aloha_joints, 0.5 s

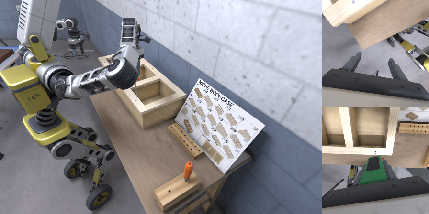R joints 145 60 -118 112 122 -100 48, 353 -274 356, 0 0 -100, 0 -100 0, 42. L joints 104 74 -86 122 105 -104 -5, 334 300 253, -5 -1 -100, -82 -57 5, 78. Torso joints 358. Base. Camera -137 -912 810, 55 51 -66, 68 -73 1
[1.811, 1.292, -1.508, 2.131, 1.833, -1.810, -0.089, 0.71, 2.539, 1.045, -2.062, 1.949, 2.122, -1.754, 0.837, 0.38, 0.358, 0.000, 0.000, 0.000]

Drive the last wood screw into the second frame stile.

[1.811, 1.293, -1.508, 2.132, 1.833, -1.809, -0.089, 0.71, 2.520, 1.075, -2.070, 2.005, 2.095, -1.725, 0.860, 0.29, 0.358, 0.000, 0.000, 0.000]
